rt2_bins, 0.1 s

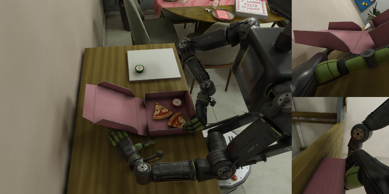R 339 140 844, 75 34 -57, -30 94 17, 0, tips 15 38 124, 19 50 124, 4 50 126, -12 46 120, -28 49 109. L 627 178 784, 21 -49 -84, -47 70 -53, 96, tips 122 0 37, 26 -143 97, 4 -154 102, -18 -144 99, -39 -121 88. Base. Camera 554 612 1683, -2 -62 -78, -100 2 1

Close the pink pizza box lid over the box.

0 128 128 128 128 128 128 255 128 128 128 128 128 128 128 128 128 128 128 128 128 128 128 123 126 136 122 127 118 0 128 128 128 128 128 128 128 128 128 128 128 128 128 128 128 128 128 128
